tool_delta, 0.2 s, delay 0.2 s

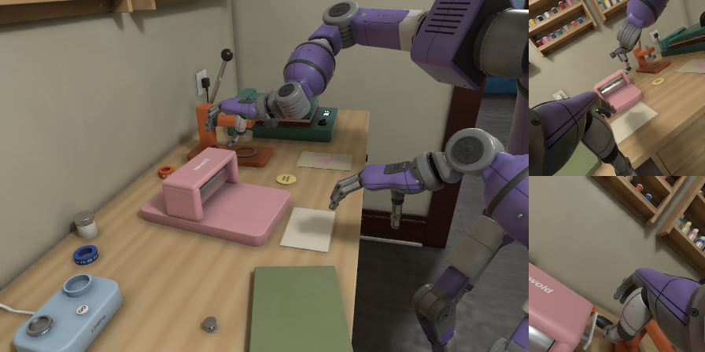R -131 346 900, -53 82 22, -76 -57 31, 50, tips 15 13 124, 21 78 125, 4 78 125, -12 78 122. L 183 396 594, -21 96 19, 88 27 -39, 96, tips 15 12 123, 21 -106 124, 4 -106 125, -13 -107 122. Camera 1248, -2 47 88, 100 4 0

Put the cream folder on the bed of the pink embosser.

R500500500500500500488t500507500i500495500m500495500r500496500 L510501526496494513500
